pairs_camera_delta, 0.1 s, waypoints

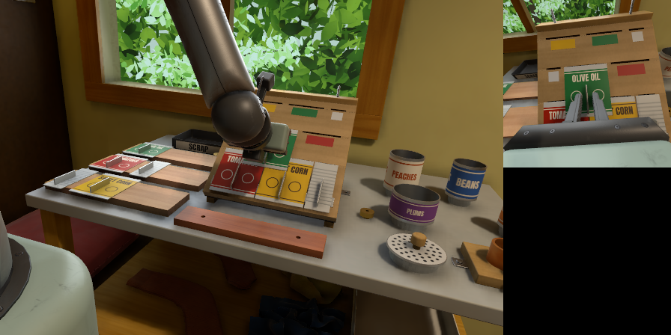R 33 -43 708, 23 14 96, 95 17 -25, 20. Base. Camera 326, 6 -94 -34

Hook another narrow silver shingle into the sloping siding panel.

position x=-4 y=-8 z=-12 rotation rx=-0.1 ry=+0.0 rz=+0.0 grip=+6 | base forward=+0 left=+0 turn_left=+0.0
